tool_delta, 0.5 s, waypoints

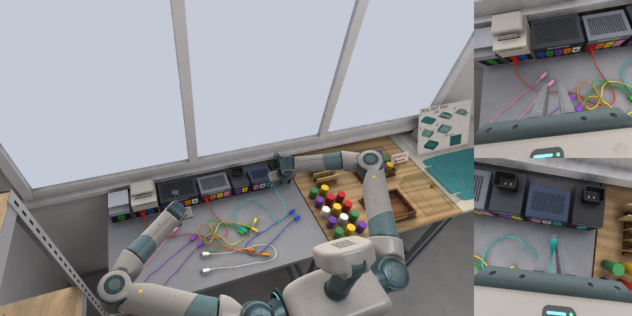R 237 1230 1032, -11 94 32, 95 1 30, 15. L -239 1198 791, -15 88 46, 95 0 31, 22. Base. Camera 1348, 2 71 71, 100 -3 0

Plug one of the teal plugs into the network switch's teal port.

R507508578499501500485 L500500500 B500500500
